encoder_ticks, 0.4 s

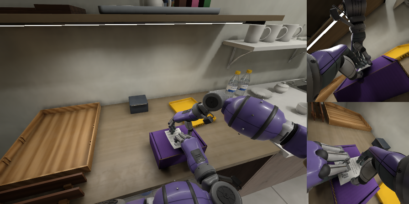R joints 69 47 -64 93 85 -62 -17, 479 -138 93, -11 1 -99, 55 83 -6, 56, tips 15 11 124, 21 82 126, 4 82 125, -12 83 122. L joints 42 -11 -82 83 -58 -103 85, 422 -138 102, 73 20 -65, -62 -20 -76, 20, tips 15 -27 124, 21 -62 126, 4 -61 125, -12 -62 122. Torso joints 528. Base. Camera 105 -3 532, 82 -3 -57, -4 -100 0
2837,2582,1319,3108,3011,1339,1855,56,15,11,124,21,82,126,4,82,125,-12,83,122,2522,1918,1111,2988,1392,881,3010,20,15,-27,124,21,-62,126,4,-61,125,-12,-62,122,528,0,0,2048

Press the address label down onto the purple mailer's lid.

2838,2580,1317,3103,3011,1336,1854,58,15,11,124,21,82,126,3,86,127,-12,83,121,2512,1913,1105,3000,1384,869,3003,15,15,-32,125,21,-62,126,4,-62,125,-12,-62,122,528,0,0,2048
